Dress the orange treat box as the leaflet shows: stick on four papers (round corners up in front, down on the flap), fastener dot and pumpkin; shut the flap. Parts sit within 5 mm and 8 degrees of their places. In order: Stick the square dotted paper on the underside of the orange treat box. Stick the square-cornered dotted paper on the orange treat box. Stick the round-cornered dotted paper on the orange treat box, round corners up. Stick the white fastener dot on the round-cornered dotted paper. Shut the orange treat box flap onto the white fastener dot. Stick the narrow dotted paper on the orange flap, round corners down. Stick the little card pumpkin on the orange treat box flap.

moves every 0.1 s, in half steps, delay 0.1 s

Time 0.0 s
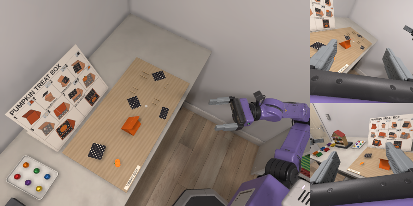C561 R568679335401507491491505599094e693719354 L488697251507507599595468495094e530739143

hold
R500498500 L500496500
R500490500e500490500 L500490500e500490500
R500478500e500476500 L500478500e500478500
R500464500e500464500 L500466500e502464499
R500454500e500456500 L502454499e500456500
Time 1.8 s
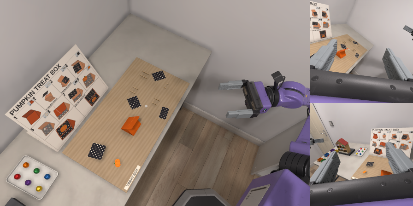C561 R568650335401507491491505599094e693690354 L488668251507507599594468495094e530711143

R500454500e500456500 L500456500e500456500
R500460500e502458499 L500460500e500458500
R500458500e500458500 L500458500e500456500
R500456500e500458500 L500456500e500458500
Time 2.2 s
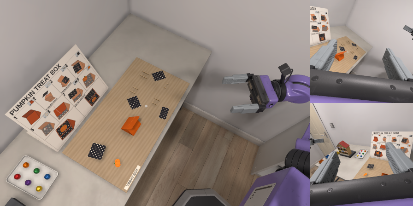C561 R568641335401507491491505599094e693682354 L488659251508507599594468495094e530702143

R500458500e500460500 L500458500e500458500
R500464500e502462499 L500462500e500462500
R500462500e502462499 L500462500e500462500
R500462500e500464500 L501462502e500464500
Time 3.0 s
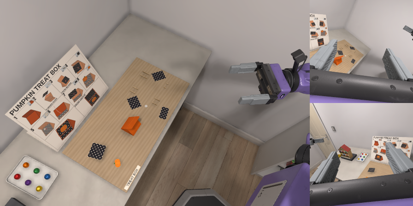C561 R568627335401507491491505599094e693667354 L488645251507507599595468495094e530687143

hold
L500498500
hold
hold
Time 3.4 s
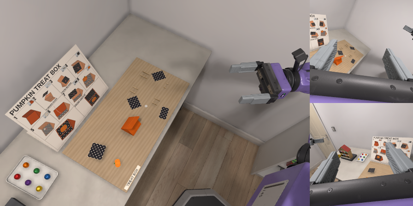C561 R568627335401507491491505599094e693666354 L488645251507507599595468495094e530687143

hold
B507500495
B520500485
R496502506 B534499474
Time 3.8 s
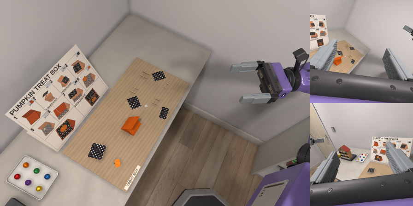C561 R569626336401507492492505600094e693666354 L488644252508507599595468494094e529687144

B546499465
L491504518 B554498459
B559498455
R504500503 B559497455
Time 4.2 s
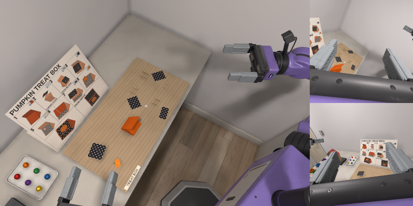C561 R564627357400507503503505600094e691666360 L475645284519507598593468484094e508686167

R506498499 B554498459
B546498466
L504498494 B535499475
R503496492 B521499485
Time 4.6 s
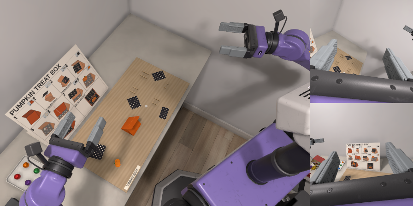C561 R563627380401507514515506599094e690666367 L466645317531507595591467473094e483686199

L503496488
hold
hold
hold
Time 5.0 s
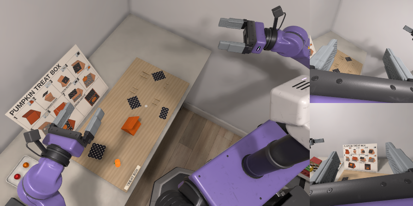C561 R563627382401507516516505599094e689666369 L465644320532507594590468472094e478686206

hold
hold
L502504504497500499500
L505516506492500497500
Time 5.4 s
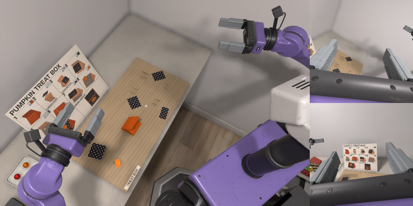C561 R563627383402507516516505599094e689666369 L464645321532507594590467472094e478686206

L511536519481502494500
L516564537470502488500e485488514
L521590552456500483500e477484522
L525616557445496482500e475478526
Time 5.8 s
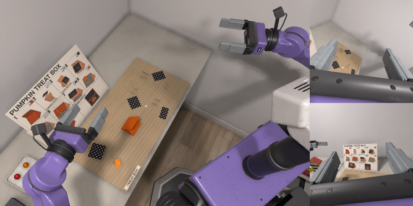C561 R563627382402507516516505599094e689666369 L467653326534518592588459476094e477685207

L531636554434492483500e468468535
L533656544428484484500e470466539
L530670534422476487500e467462547
L524678522419468493500e467460552
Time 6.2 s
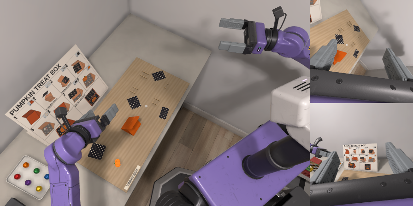C561 R563627382402507516516505599094e689666369 L472680335532552579583444503094e471680213

L516680506418460500500e466460559
L507674488422452509500e471460563
L497662475431446518500e474458566
L484646463442444528500e478456564
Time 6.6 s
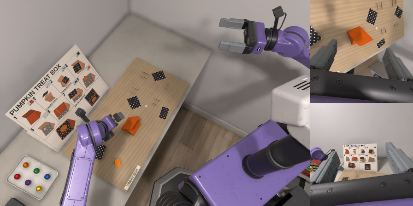C561 R563627382402507516516505599094e689666369 L475714336515586549575458551094e465672224

L475626457453442536500e481456567
L469604455465444542500e485458570
L466584457478448546500e489462568
L464564462491456546500e494462561
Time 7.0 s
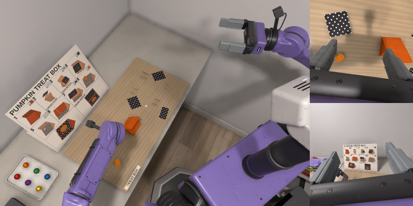C561 R563627382402507516516505599094e689666369 L471737328480596521555493583094e461664236

L465546468501462544500e498466559
L467532474509470540500e500472551
L472522480512476534500e501476544
L480514485514482529500e502480541
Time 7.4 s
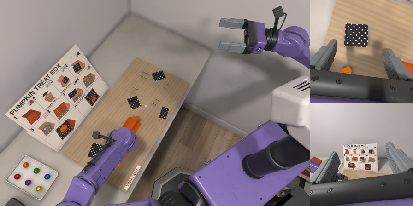C561 R563627382402507516516505599094e689666369 L464746322451586514534504594094e460658247

L485508492513486522500e501484535
L490504494510492515500e502488523
L494502496506496508500e503494514
hold
